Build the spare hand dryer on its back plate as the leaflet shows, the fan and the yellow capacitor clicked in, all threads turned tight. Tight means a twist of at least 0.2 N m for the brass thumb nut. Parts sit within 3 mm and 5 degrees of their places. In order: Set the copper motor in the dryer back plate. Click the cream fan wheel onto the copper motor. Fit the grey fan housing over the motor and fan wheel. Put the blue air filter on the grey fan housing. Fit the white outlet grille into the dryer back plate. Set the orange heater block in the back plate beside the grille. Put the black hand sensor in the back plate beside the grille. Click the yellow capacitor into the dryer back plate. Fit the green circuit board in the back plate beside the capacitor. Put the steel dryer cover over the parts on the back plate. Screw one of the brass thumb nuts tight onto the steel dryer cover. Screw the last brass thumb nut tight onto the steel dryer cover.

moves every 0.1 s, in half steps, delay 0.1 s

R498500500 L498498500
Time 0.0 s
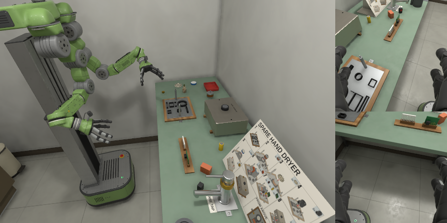C535 R406656438581555520529492405126t518426647i518574647m482574647r482426647e361616502 L465626529539550423411501455126t518574647i518426647m482426647r482574647e368622572

E510501
E533504
E559507
E573509
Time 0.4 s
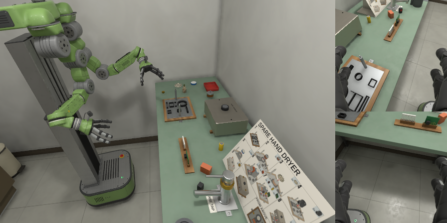C535 R406656438581555520529492405126t518426647i518574647m482574647r482426647e361616502 L465625529539550423411501455126t518574647i518426647m482426647r482574647e368622572

R498498500 E564508
hold
hold
hold
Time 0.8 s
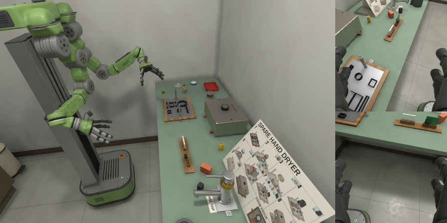C535 R406656438581555520529492405126t518426647i518574647m482574647r482426647e361616502 L465625529539550423411501455126t518574647i518426647m482426647r482574647e369622572

hold
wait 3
R498504500 L498504500
R498516500e500516500 L498516500e500516500
R498532500e500534500 L498532500e500534500
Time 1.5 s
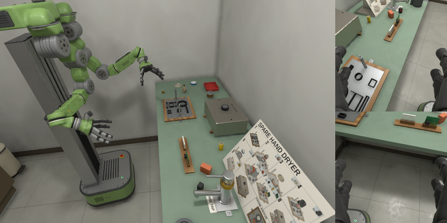C535 R406656438581555520529492405126t518426647i518574647m482574647r482426647e361617502 L465626529539550423411501455126t518574647i518426647m482426647r482574647e368622572

R498544500e500544500 L498544500e500544500
R498546500e500544500 L498544500e498544500
R498540502e500542500 L498538502e500542500
R498524502e500532502 L498524502e502532500
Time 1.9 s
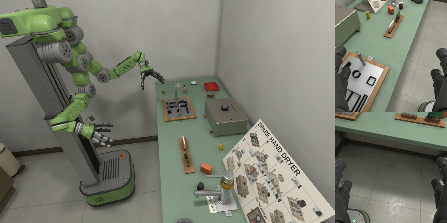C535 R406665438581555520529492405126t518426647i518574647m482574647r482426647e361625502 L465634529539550423411501455126t518574647i518426647m482426647r482574647e368630572

hold
hold
hold
hold
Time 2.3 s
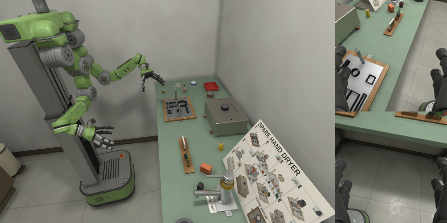C535 R406668438581555520529492405126t518426647i518574647m482574647r482426647e361629502 L465637529539550423411501455126t518574647i518426647m482426647r482574647e368634572

hold
R503510484503492505500
R513520468506482511500
R527524450506476518500
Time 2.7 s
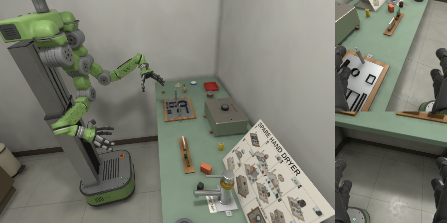C535 R407669436579557524533494406126t518426647i518574647m482574647r482426647e360629500 L465638530539550423411501455126t518574647i518426647m482426647r482574647e368634572

R543520440507472524500
R566508438506472530500
R590490443503474533500
R605476459501478535500
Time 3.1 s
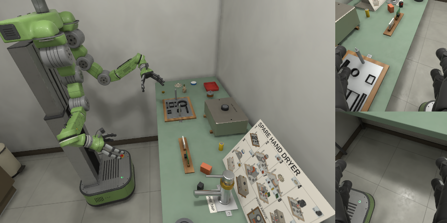C535 R418673425561568541551507414126t518426647i518574647m482574647r482426647e358633476 L465638529539550423411501455126t518574647i518426647m482426647r482574647e368634572

R613464477497484532500
R613456497492492527500
R610450511491498523500
R605448524490504518500e563476474
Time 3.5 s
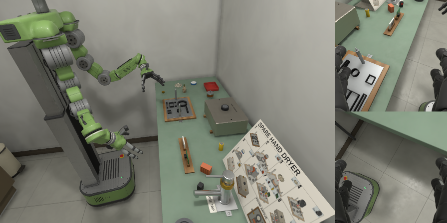C535 R441666421539580545557517420126t518426647i518574647m482574647r482426647e370627456 L465638529539550423411501455126t518574647i518426647m482426647r482574647e369634572

R603446536488508516500e562478488 L496498501
R599446545485514511500e557480502
R595444553486518507500e551480511
R590444558487520501500e543484517
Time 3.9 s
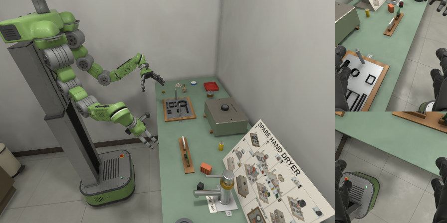C535 R463656429532588535550516415126t518426647i518574647m482574647r482426647e383622452 L465638529539550423411501455126t518574647i518426647m482426647r482574647e368635572

R585442563486522497500e538486522
R580440566488528491500e533494527 Le502498500
R576436567489530485500
R570430566492532478500
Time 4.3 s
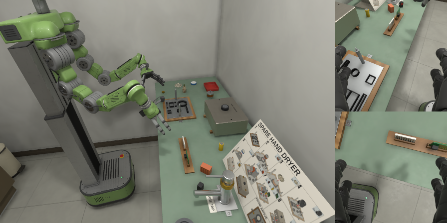C535 R482644441539590521534507406126t518426647i518574647m482574647r482426647e392619457 L465638529539550423411501455126t518574647i518426647m482426647r482574647e368635572

R564428567494534472500
R553428560496532469500
R542428552501530467500
R530434541502524470500
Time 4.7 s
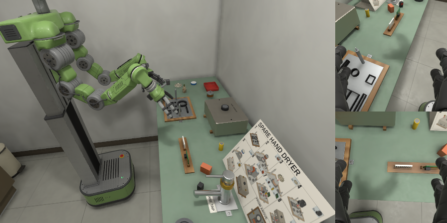C535 R496627455561579505508500400126t518426647i518574647m482574647r482426647e394619465 L465638529539550423411501455126t518574647i518426647m482426647r482574647e368635572

R520446531501518474500
R511468517501510484500
hold
R498498500500500498500
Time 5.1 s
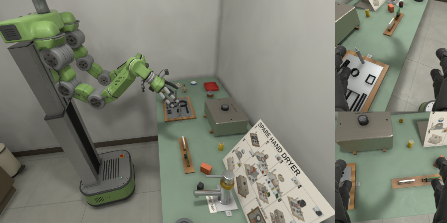C535 R500620459570571500500500400126t518426647i518574647m482574647r482426647e394620468 L465638529539550423411501455126t518574647i518426647m482426647r482574647e368635572

hold
hold
B504499498
B511496494
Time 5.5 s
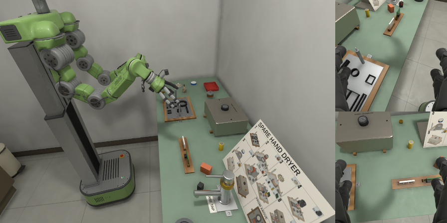C535 R500620459571571500500500400126t518426647i518574647m482574647r482426647e393620468 L465638529539550423411501455126t518574647i518426647m482426647r482574647e368635572

B519493489
B526491484
B533488480
B539485477
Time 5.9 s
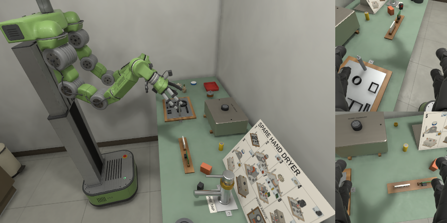C535 R506619452571571497496500400126t518426647i518574647m482574647r482426647e399620465 L473637523537550421409501458126t518574647i518426647m482426647r482574647e377634570

B544483474
B548482471
B552481469
B554480468
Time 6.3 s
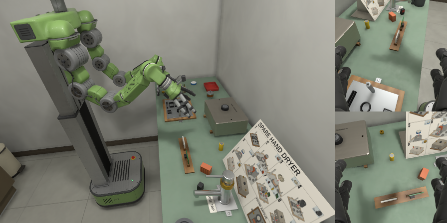C535 R523620432570571491487500401126t518426647i518574647m482574647r482426647e419620454 L497638506529550419406501467126t518574647i518426647m482426647r482574647e407634561

B556479466
B556479466
B555479467
B554479468
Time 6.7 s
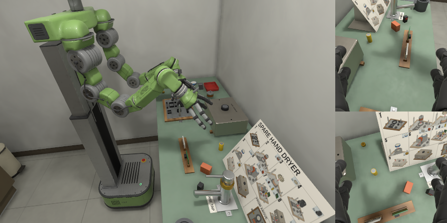C535 R539620409569571484478500403126t518426647i518574647m482574647r482426647e437620441 L520638485521550416403501476126t518574647i518426647m482426647r482574647e436635549

B551481470
B546483472
B541485475
B535487478
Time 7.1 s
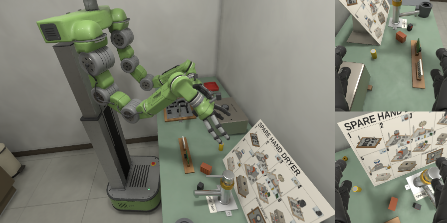C535 R550620388567571479469500405126t518426647i518574647m482574647r482426647e451620429 L538638465514550415401501484126t518574647i518426647m482426647r482574647e459635536

B529490483
B522492487
B515495492
B507497496
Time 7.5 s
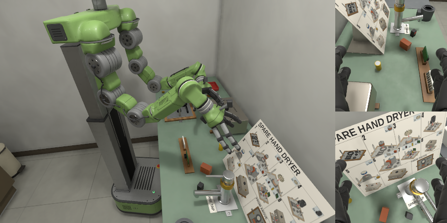C535 R555620377566571476466500406126t518426647i518574647m482574647r482426647e457620423 L546638456510550414401501488126t518574647i518426647m482426647r482574647e469635529

hold
hold
hold
hold
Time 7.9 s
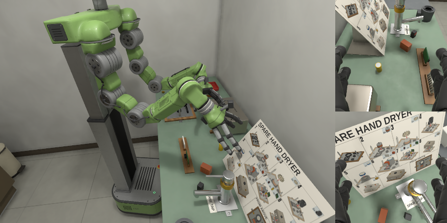C535 R554619377567571476465500406126t518426647i518574647m482574647r482426647e458620422 L545637456510550414401501489126t518574647i518426647m482426647r482574647e470635529

hold
L507504519505496503500t500498500i500502500m500502500r500498500
L508506539513492508500t500493500i500507500m500507500r500493500
L507508551524488511500t500488500i500512500m500512500r500488500
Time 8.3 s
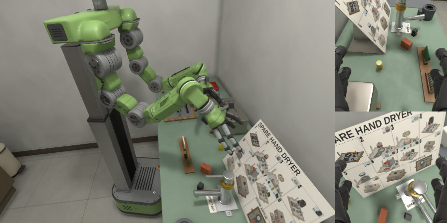C535 R555620377566571476465500406126t518426647i518574647m482574647r482426647e458620422 L547638458511552416401499487126t518572647i518428647m482428647r482572647e470634529

L508508557532486512500t500489500i500511500m500511500r500489500
L511508561540480512500t500492500i500511500m500511500r500489500
L513508559548476513500t500494500i500511500m500511500r500489500
L513510559552472511500t500495500i500511500m500511500r500489500
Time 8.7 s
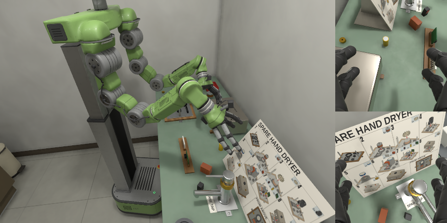C535 R555620377566571476465500406126t518426647i518574647m482574647r482426647e458620422 L549641470515572433404495474101t518559647i518442647m482442647r482558647e473632529

L515510559552470509500t500495500i500511500m500511500r500489500
L513512563550466509500t500493500i500511500m500511500r500489500
L514512567548460507500t500492500i500504500m500504500r500496500
L515516575541454506500t500491500i500504500m500504500r500496500
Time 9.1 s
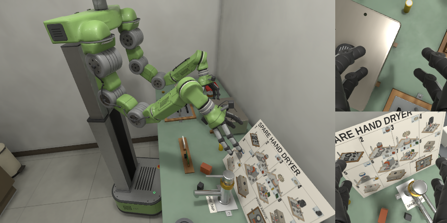C535 R555620377566571476465500406126t518426647i518574647m482574647r482426647e458620422 L553645486521593471414504449078t518550647i518456647m482456647r482544647e477626525

L516518585531450506500t500491500i500504500m500504500r500496500
L520520594517444506500t500499499i500507499m500507499r500493499
Re502498500 L521522600503440504500t500486498i500527495m500527495r500473495e503510524
L521524604494440503500t500497500i500501500m500501500r500499500e500514530
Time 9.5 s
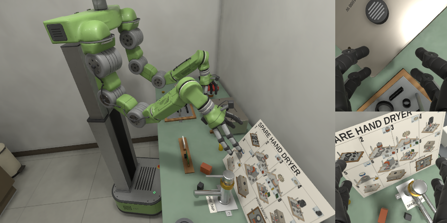C535 R555620377566571476466500406126t518426647i518574647m482574647r482426647e458620422 L557648503523597492436509423065t518543646i518462646m482462646r482538646e478625526

L521524602492440501500i500493501m500493501r500507501e501510532
L521522602492440501500e500504530
L521522600492440499500e504506530
L521522600492440499500
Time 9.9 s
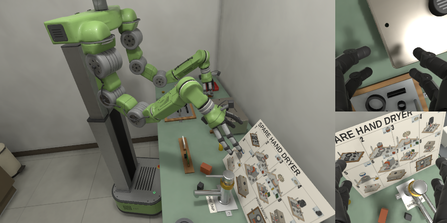C535 R555620377566571476466500406126t518426647i518574647m482574647r482426647e458620422 L562654527524597497481502402063t518540647i518461647m482461647r482539647e478627534

L521522600492440497500
L523522606492440497500
L524524610492440497500
L524524610497442494500
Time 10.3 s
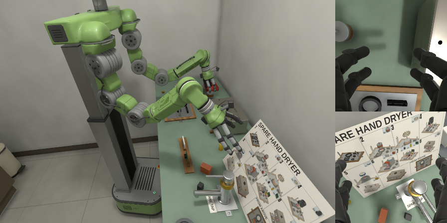C535 R555620377566571476466500406126t518426647i518574647m482574647r482426647e458620422 L568659549525597501524495403064t518540647i518460647m482460647r482540647e480627541

L524524610503444493500
L523522606511450492500
L523522600515456492500
L518530580515466492500
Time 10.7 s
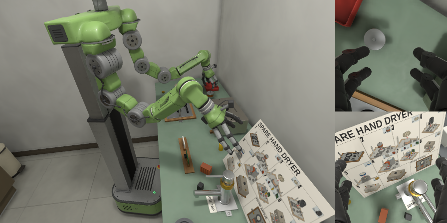C535 R555620377566571476466500406126t518426647i518574647m482574647r482426647e458620422 L573665572526595516558498418064t518540647i518460647m482460647r482540647e484626546

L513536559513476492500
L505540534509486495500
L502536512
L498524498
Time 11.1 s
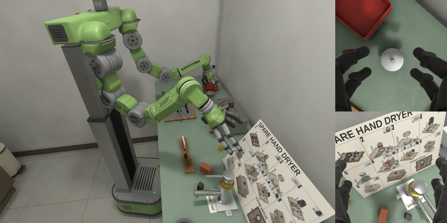C535 R555620377566571476465500406126t518426647i518574647m482574647r482426647e458620422 L575673581527593525567500426064t518540647i518460647m482460647r482540647e484627548

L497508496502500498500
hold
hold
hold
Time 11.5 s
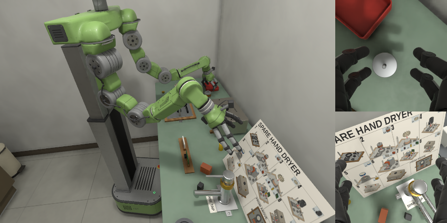C535 R555620377566571476465500406126t518426647i518574647m482574647r482426647e458620422 L575674581527593525568500426064t518540647i518460647m482460647r482540647e483628547

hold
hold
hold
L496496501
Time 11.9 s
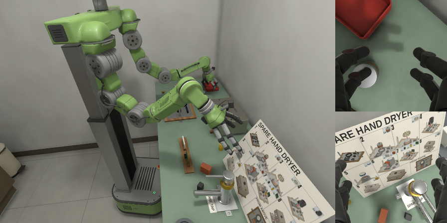C535 R555620377566571476465500406126t518426647i518574647m482574647r482426647e458620422 L575674581527593525567500426064t518540647i518460647m482460647r482540647e483628547

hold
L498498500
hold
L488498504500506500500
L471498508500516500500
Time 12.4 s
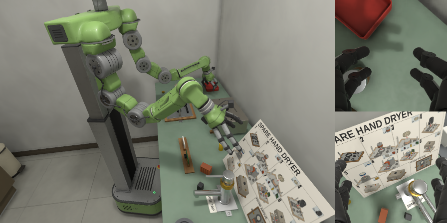C535 R555620377566571476465500406126t518426647i518574647m482574647r482426647e458620422 L575674581527593525567500426064t518540647i518460647m482460647r482540647e483628547

L456498515500528498500
L448500518500538498500
L446498520500546498500
L443498522502552500500
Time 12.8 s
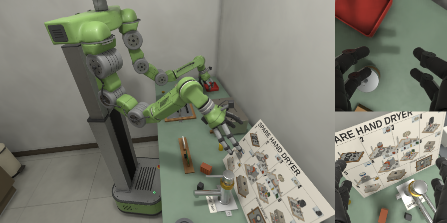C535 R555620377566571476466500406126t518426647i518574647m482574647r482426647e458620422 L567674583532593520553500415064t518540647i518460647m482460647r482540647e475632548

L445500522502552502500
L448500520500548502500
L452498517498540502500
L456500516498532502500
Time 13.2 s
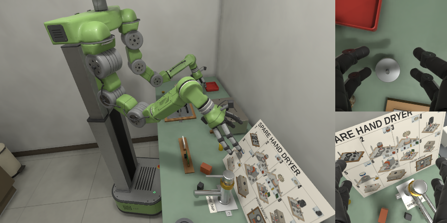C535 R555620377566571476465500406126t518426647i518574647m482574647r482426647e458620422 L556674587537592508519500402064t518540647i518460647m482460647r482540647e466635549

L467498513500520500500
L482498505500508500500
L494498501
hold
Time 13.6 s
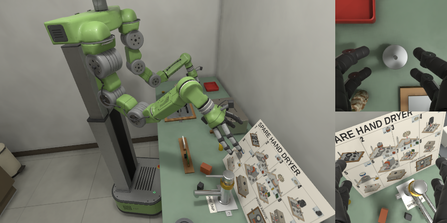C535 R555620377566571476465500406126t518426647i518574647m482574647r482426647e458620422 L549674589538593501503500400064t518540647i518460647m482460647r482540647e462635550

hold
L503516493500500502500
L508532487499500506500
L506540487
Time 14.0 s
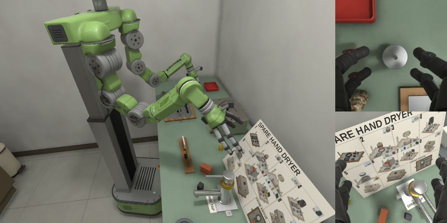C535 R555620377566571476465500406126t518426647i518574647m482574647r482426647e458620422 L550675589537593501503500400064t518540647i518460647m482460647r482540647e462635550

L503540493501500504500
L498540498
L498532500
L498526500
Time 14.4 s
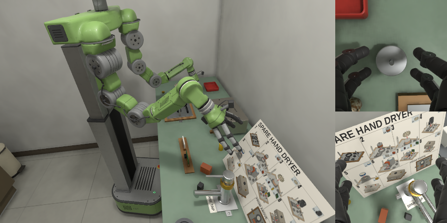C535 R555620377566571476465500406126t518426647i518574647m482574647r482426647e458620422 L551684587533594501503500400064t518540647i518460647m482460647r482540647e463636550

L498522500
L498518498
L498514498
hold
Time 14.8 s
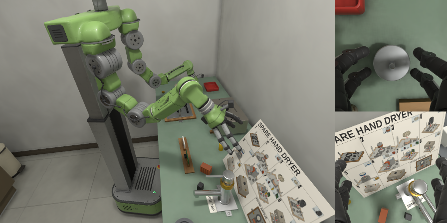C535 R555620377566571476465500406126t518426647i518574647m482574647r482426647e458620422 L551689587534594501503500400064t518540647i518460647m482460647r482540647e463637549

L498502500
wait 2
Lt500497500i500503500m500503500r500497500
Lt500495500i500505500m500505500r500495500
Lt500495500i500505500m500505500r500495500
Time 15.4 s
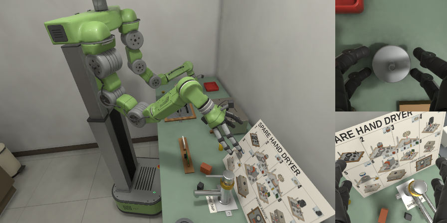C535 R555620377566571476465500406126t518426647i518574647m482574647r482426647e458620422 L551690587534594501503500400061t518538647i518461647m482461647r482539647e463637549

Lt500495500i500505500m500505500r500495500
Lt500495500i500505500m500505500r500495500
Lt500495500i500505500m500505500r500495500
Lt500495500i500505500m500505500r500495500
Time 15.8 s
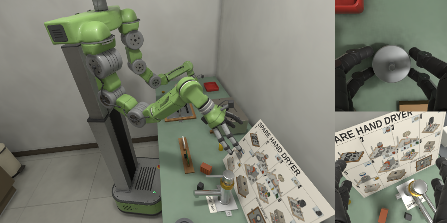C535 R555620377566571476465500406126t518426647i518574647m482574647r482426647e458620422 L551690587534594501503500400050t518532647i518467647m482467647r482533647e462637549

Lt500499500i500505500m500505500r500495500
Li500505500m500505500r500500499
Lt500495499i500506499m500506499r500494499
Lt500487497i500515496m500515496r500484496
Lt500481494i500523492m500523492r500474492
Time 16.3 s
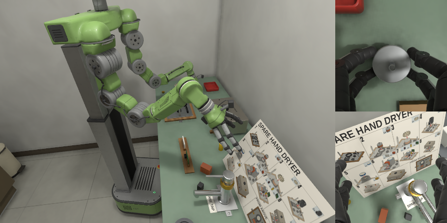C535 R555620377566571476465500406126t518426647i518574647m482574647r482426647e458620422 L551690587534594501503500400043t518530647i518471647m482471647r482530647e463637549

Lt500481493i500525491m500525491r500474491
Lt500482494r500475492
hold
Lt499483495
hold
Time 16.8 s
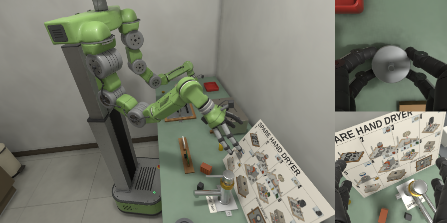C535 R555620377566571476465500406126t518426647i518574647m482574647r482426647e458620422 L551690587534594501503500400039t519527646i518472646m482472646r482528646e463637549

L498494500
L498480500
L498462498
L503442493501500496500
L507432481501500494500
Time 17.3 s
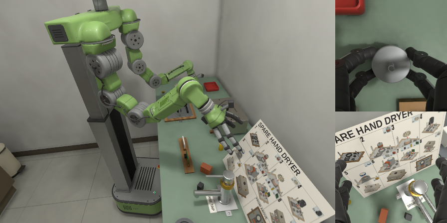C535 R555620378566571476465500406126t518426647i518574647m482574647r482426647e458620422 L551687587534594501503500400039t519527646i518472646m482472646r482528646e463636549

L522438456505500489500
L537450432510502482500
L547458416513502476500
L550458412512504474500
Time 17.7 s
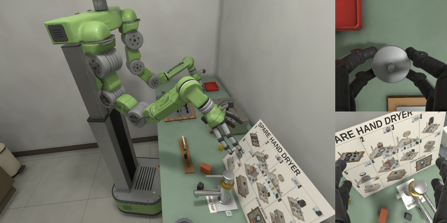C535 R555619378566571475465500406126t518426647i518574647m482574647r482426647e458620422 L556676579541591504503504400039t519527646i518472646m482472646r482528646e461636546

L550460412505506477500
L549462416497506482500
L546464425494506487500
L541468431496506488500
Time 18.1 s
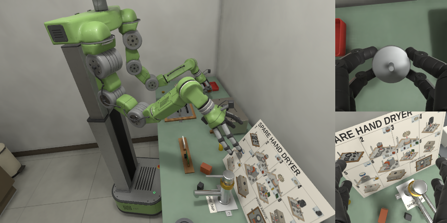C535 R555620377566571476465500406126t518426647i518574647m482574647r482426647e458620422 L567668561555583507500508400039t519527646i518472646m482472646r482528646e460637541

L532472441500504488500
L523476452501502490500
L512484472
hold
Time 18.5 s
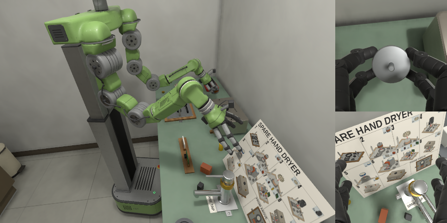C535 R555620377566571476465500406126t518426647i518574647m482574647r482426647e458620422 L576662547561579505498507400039t519527646i518472646m482472646r482528646e464636539

R496498501
hold
hold
L498496500
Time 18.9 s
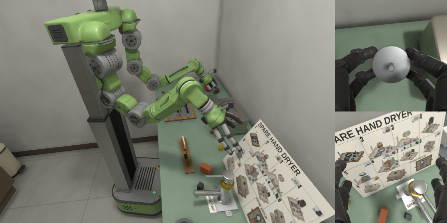C535 R555620377566571476465500406126t518426647i518574647m482574647r482426647e458620422 L576662547562579504498507400039t519527646i518472646m482472646r482528646e464636539

B496502504
B486508514
B473516528
B460522540
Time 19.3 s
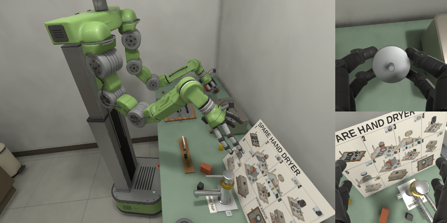C535 R556621382567571478468501405126t518426647i518574647m482574647r482426647e455620428 L573662552561579507501508400039t519527646i518472646m482472646r482528646e457636545

B452526548
B450528550
B454526546
B464520537
